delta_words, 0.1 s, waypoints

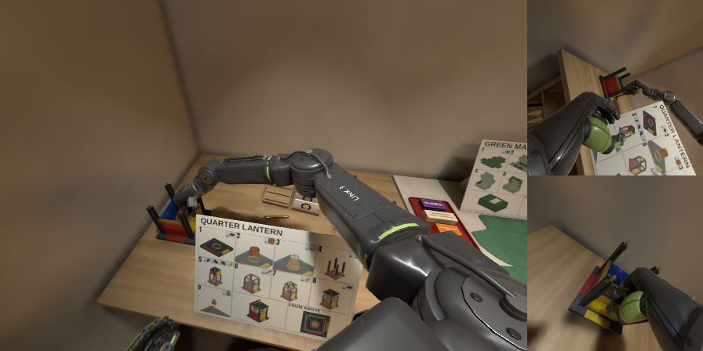R -261 571 438, -4 100 -4, -98 -3 20, 2, tips 15 34 125, 16 56 126, 6 45 62, -10 43 56, -22 42 51. L -202 528 95, 62 -8 78, 74 -26 -61, 26, tips 15 -27 124, 21 -67 125, 4 -67 126, -12 -68 122, -27 -70 109. Base. Camera 679, 0 66 75, 100 0 0

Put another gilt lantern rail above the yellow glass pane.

R down 1 tipaway 0 open 11t500493499i499510499m500499507r500500504l501498505 L right 0 tipaway 0 close 1t500500500i500500500m500500500r500501500l500500500 B500500500
